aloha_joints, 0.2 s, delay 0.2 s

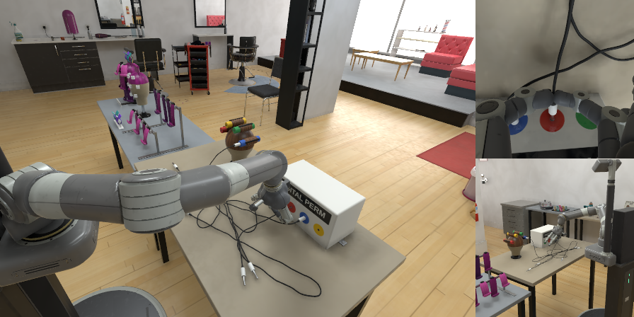R joints 48 72 71 88 -90 63 -82, 755 -32 58, 30 15 -94, -19 98 9, 0, tips 0 -14 157, 30 114 166, 0 8 160, -30 114 166. Torso joints 710. Camera 346 -621 724, 32 79 -52, 93 -36 3
[0.839, 1.257, 1.240, 1.533, -1.579, 1.095, -1.436, 0.00, 0.000, -0.014, 0.157, 0.030, 0.114, 0.166, 0.000, 0.008, 0.160, -0.030, 0.114, 0.166, 0.710]

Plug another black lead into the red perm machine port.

[0.824, 1.260, 1.236, 1.509, -1.573, 1.099, -1.447, 0.00, 0.000, -0.011, 0.156, 0.030, 0.113, 0.166, 0.000, 0.002, 0.157, -0.030, 0.114, 0.165, 0.710]
